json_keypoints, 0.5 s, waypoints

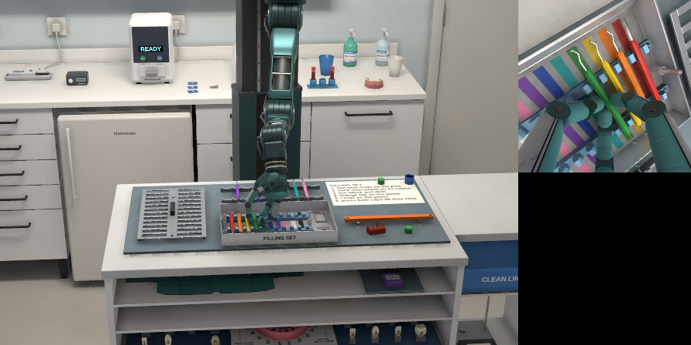R 594 -244 36, -6 -34 -94, -95 -28 16, 7, tips 0 -9 152, 14 8 154, -8 5 152. Base. Camera 2624 -856 1139, -87 26 -41, 29 96 0
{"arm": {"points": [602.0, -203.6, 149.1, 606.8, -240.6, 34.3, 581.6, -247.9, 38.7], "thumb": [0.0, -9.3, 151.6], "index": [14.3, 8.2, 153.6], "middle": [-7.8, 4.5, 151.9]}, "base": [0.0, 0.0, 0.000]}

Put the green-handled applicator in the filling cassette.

{"arm": {"points": [601.8, -204.5, 149.5, 609.2, -240.7, 34.2, 578.8, -249.6, 39.5], "thumb": [0.0, -12.7, 151.3], "index": [16.1, 9.0, 153.1], "middle": [-9.7, 5.5, 151.4]}, "base": [-0.1, 0.0, 0.000]}
